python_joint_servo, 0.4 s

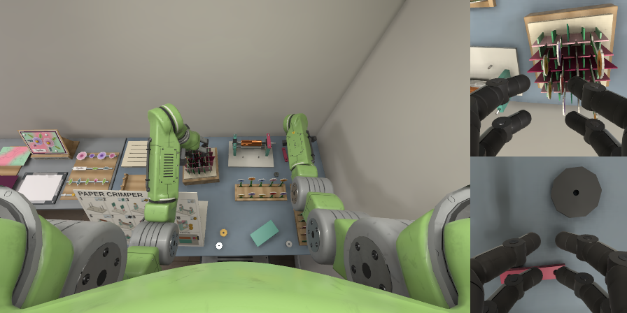R joints 4 19 14 50 137 97 -32, 559 -292 53, 2 -24 -97, -100 -1 -2, 12, tips 18 -14 146, 18 14 147, -18 14 147, -18 -14 147. L joints -2 -23 55 87 138 135 43, 470 149 242, 20 -14 -97, 5 99 -13, 32, tips 18 23 146, 18 -24 147, -18 -24 147, -18 24 146. Torso joints 847. Base. Head 0 62. Camera 98 0 895, 47 0 -88, 0 -100 0
right.servo_j([0.071, 0.324, 0.248, 0.876, 2.384, 1.691, -0.560])
right.gripper.move(0.012)
right.move_thumb(0.018, -0.014, 0.146)
right.move_index(0.018, 0.014, 0.147)
right.move_middle(-0.018, 0.014, 0.147)
right.move_ring(-0.018, -0.014, 0.147)
left.servo_j([-0.043, -0.406, 0.954, 1.517, 2.400, 2.350, 0.754])
left.gripper.move(0.032)
left.move_thumb(0.018, 0.023, 0.146)
left.move_index(0.018, -0.024, 0.147)
left.move_middle(-0.018, -0.024, 0.147)
left.move_ring(-0.018, 0.024, 0.146)
torso.move(0.847)
base.move(0.000, 0.000, 0.000)
head.move(0.000, 1.081)

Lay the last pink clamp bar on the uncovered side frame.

right.servo_j([0.096, 0.465, 0.140, 0.791, 2.496, 1.688, 0.085])
right.move_index(0.018, 0.014, 0.146)
right.move_ring(-0.018, -0.014, 0.146)
left.move_index(0.018, -0.025, 0.147)
left.move_middle(-0.018, -0.025, 0.146)
